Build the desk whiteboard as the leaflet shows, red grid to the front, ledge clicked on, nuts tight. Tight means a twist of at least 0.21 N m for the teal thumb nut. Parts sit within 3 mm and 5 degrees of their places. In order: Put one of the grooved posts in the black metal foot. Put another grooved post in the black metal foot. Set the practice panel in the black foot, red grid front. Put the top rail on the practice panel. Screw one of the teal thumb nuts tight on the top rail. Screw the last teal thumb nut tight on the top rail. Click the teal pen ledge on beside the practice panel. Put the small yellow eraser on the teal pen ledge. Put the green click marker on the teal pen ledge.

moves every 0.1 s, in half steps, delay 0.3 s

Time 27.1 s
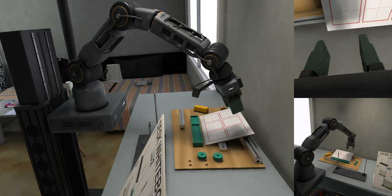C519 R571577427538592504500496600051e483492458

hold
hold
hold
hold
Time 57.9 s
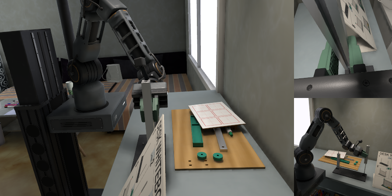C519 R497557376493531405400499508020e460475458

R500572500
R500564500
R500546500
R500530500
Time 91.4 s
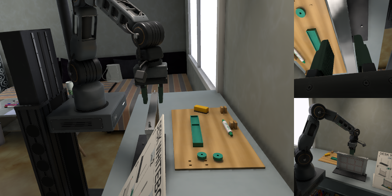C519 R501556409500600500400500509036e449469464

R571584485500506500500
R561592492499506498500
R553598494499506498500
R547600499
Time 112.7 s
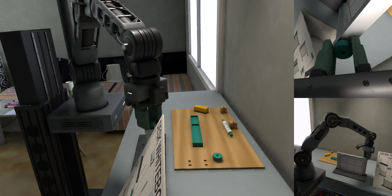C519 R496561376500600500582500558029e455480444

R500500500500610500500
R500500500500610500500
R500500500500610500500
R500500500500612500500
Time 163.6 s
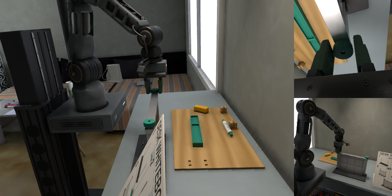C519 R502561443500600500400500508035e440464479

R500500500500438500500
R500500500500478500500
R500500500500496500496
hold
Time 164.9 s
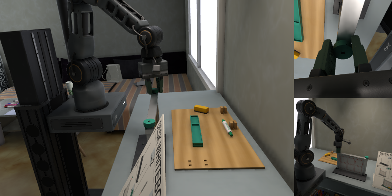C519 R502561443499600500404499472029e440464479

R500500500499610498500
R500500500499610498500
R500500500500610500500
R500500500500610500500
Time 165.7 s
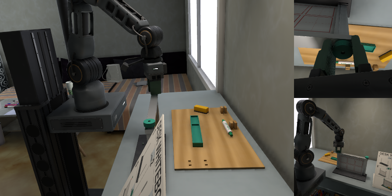C519 R502561443500600500481500598029e440464479

R500498500500610500500
R500498500500610500500
R500498500500610500500
R500498500500610500500
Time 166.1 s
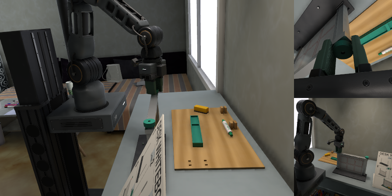C519 R502561443500600500568500573029e440465479

R500498500500612500500
R500498500500612500500
R501498502500612500500
R501498502500610500500
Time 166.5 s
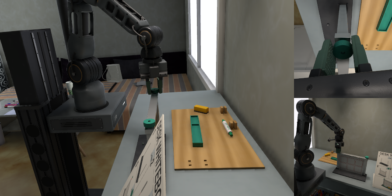C519 R502561443500600500600500499029e440465478

R501498502500610500500
R500498500500610500500
R500498500500610500500
R500498500500610500500
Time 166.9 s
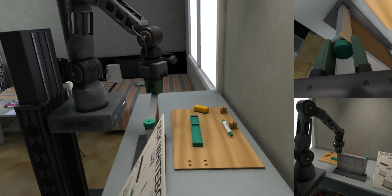C519 R502561443500600500566500425029e440464479

R500498500500604500500
R500498500500564500500
R500498500500522500500
hold
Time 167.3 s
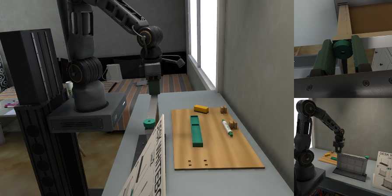C519 R502561443500600500499500400029e440464479

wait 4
R500496500
hold
hold
R500496500500500500510
R500496500500500500506
hold
hold
hold
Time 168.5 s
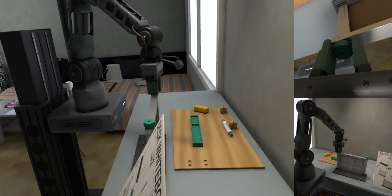C519 R502561443500600500471500404029e440464479

hold
hold
hold
R500500500500476500500
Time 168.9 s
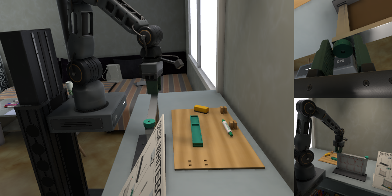C519 R502561443500600500471500404035e440464479

R500500500500432500500
R500500500500400500500
R500500500500390500500
R500500500500388500500
R500500500500388500500
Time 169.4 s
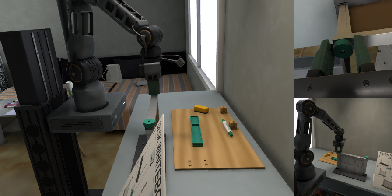C519 R502561443500600500504500400035e440464479

R500500500500390500500
R500500500500390500500
R500500500500390500500
R500500500500390500500
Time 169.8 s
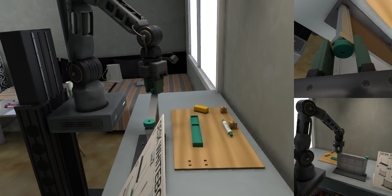C519 R502561443500600500577500436035e440464479

R500500500500390500500
R500500500500390500500
R500500500498390501500
R500500500498388501500
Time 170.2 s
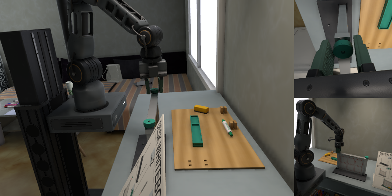C519 R502561443500600500599500515035e440464479

R500500500500390500500
R500500500501390502500
R500500500500390500500
R500500500500390500500
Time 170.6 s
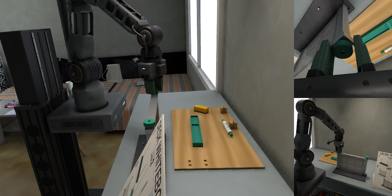C519 R502561443500600499555501583035e440464479

R500498500500390500500
R500500500500390500500
R500500500500390500500
R500500500500390500500
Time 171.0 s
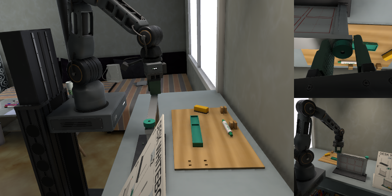C519 R502561443500600500476500597035e440464479

R500500500500390500500
R500500500500390500500
R500500500500390500500
R500500500500390500500
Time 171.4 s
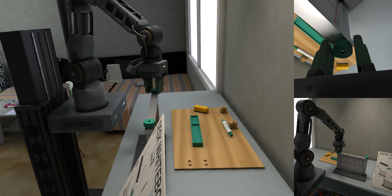C519 R502561443500600500412500548035e440464479

R500500500500390500465
R500500500500390500500
R500500500500414500500
R500500500500458500500
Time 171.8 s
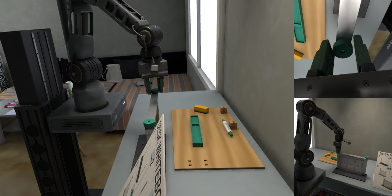C519 R502561443500600500406500467035e440464479

hold
hold
hold
hold
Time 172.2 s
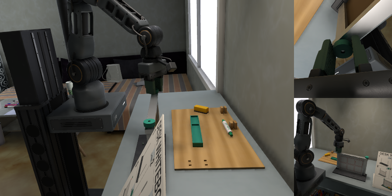C519 R502561443500600500433500426030e440464479

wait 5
R500502500500546500500
R500502500500592500500
R500502500500608500500
R500500500500610500500
R500500500500610500500
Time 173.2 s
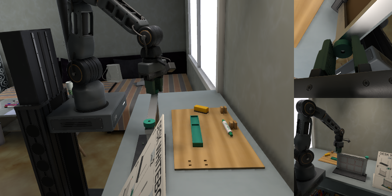C519 R502561443500600500424500435029e440464479

R500500500500610500500
R500500500500610500500
R500500500500610500500
R500500500500610500500
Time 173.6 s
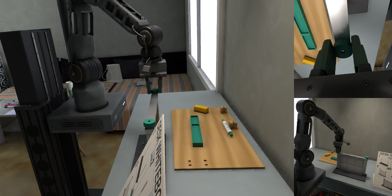C519 R502561444500600500401500512029e440464479

R500500500500610500500
R500500500500610500500
R498500501500610500500
R498500501500610500500
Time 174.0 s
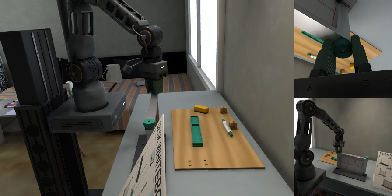C519 R502561443500600500442500581029e440464479

R498500501500608500500
R498500501500610500500
R498500501500604500500
R498500501500564500500
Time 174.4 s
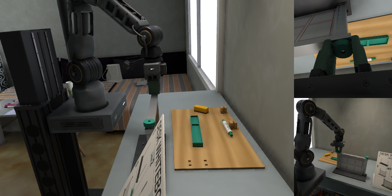C519 R502561443500600500520500598029e440464479

R499500503500522500500
hold
hold
R499500503500534500500
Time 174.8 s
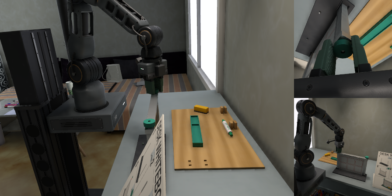C519 R502561443500600500578500563029e440464479

R499500503500562500500
R499500503500546500500
R499500503500518500500
hold
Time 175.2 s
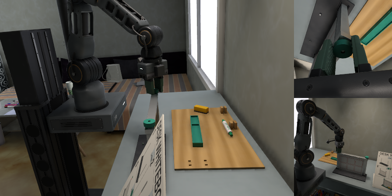C519 R502561443500600500585500553029e440464479

hold
R499500503500544500500
R499500503500580500500
R499500503500560500500
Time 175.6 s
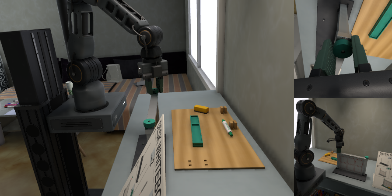C519 R502561443500600499594500534029e440464479

hold
R501500502500506500500
hold
hold
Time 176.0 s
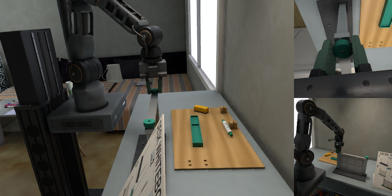C519 R502561443500600499600500499029e440464479

R500500500502502499511
hold
R500500500500502500500
hold
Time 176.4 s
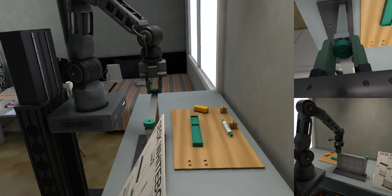C519 R502561443500600499600500497029e440464479

hold
hold
hold
hold
